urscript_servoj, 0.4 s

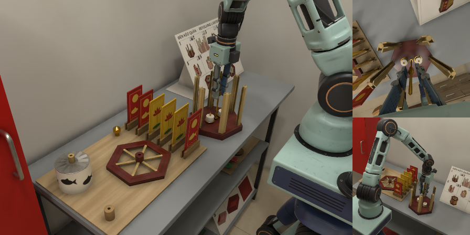R joints -15 30 -43 118 31 44 139, 426 -150 965, 1 1 -100, -12 -99 -1, 28. Torso joints 405. Base. Camera -48 745 1501, 50 -67 -55, -79 -61 4
servoj([-0.2589, 0.5283, -0.7567, 2.0513, 0.5410, 0.7599, 2.4291])
rq_move(204)
set_torso([0.405])
set_base([0.000, 0.000, 0.0000])

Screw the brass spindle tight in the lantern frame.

servoj([-0.1028, 0.4648, -0.5519, 2.0526, 0.3760, 0.7182, 1.6944])
set_base([0.000, 0.000, 0.0001])
